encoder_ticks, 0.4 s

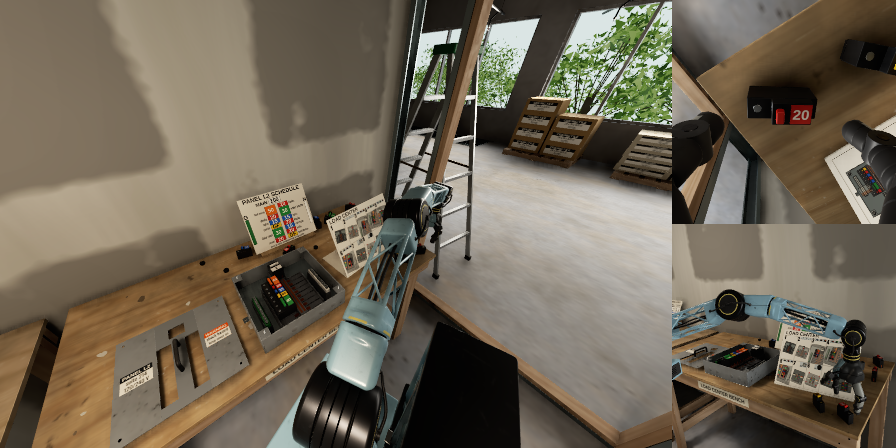R joints 82 67 -20 43 24 77 -134, 105 -906 99, 9 6 -99, 80 60 11, 103, tips 0 -64 176, 30 124 157, 0 62 178, -30 123 159. Torso joints 526. Base. Camera -12 128 836, 44 -70 -56, -84 -54 0
2978,2805,1818,2532,2320,2929,526,103,0,-64,176,30,124,157,0,62,178,-30,123,159,526,0,0,2048

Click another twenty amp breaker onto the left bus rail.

2978,2821,1824,2545,2321,2898,523,92,0,-59,176,30,124,157,0,56,178,-30,125,156,526,0,0,2048
